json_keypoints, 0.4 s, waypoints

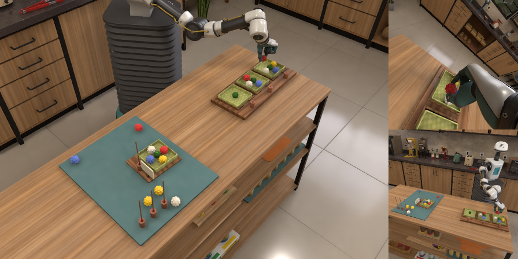R 644 -338 93, 0 0 -100, 57 82 0, 14, tips 15 26 124, 15 66 125, 7 44 64, -10 42 58, -22 41 52. Base. Camera 504 -1860 1095, -9 70 -71, 99 13 0
{"arm": {"points": [644.5, -337.6, 213.2, 634.7, -351.9, 93.3, 654.1, -324.2, 93.2], "thumb": [14.9, 26.3, 124.3], "index": [15.5, 66.0, 125.4], "middle": [6.8, 44.5, 64.0], "ring": [-10.3, 41.7, 57.6], "little": [-21.9, 41.5, 52.1]}, "base": [0.0, 0.0, 0.000]}

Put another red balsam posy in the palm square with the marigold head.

{"arm": {"points": [644.3, -339.6, 212.5, 638.5, -348.0, 92.5, 650.0, -331.6, 92.5], "thumb": [15.2, 33.0, 123.0], "index": [16.3, 59.3, 123.9], "middle": [6.8, 44.5, 63.9], "ring": [-10.5, 41.9, 57.5], "little": [-21.5, 41.5, 51.9]}, "base": [0.2, 0.9, 0.007]}
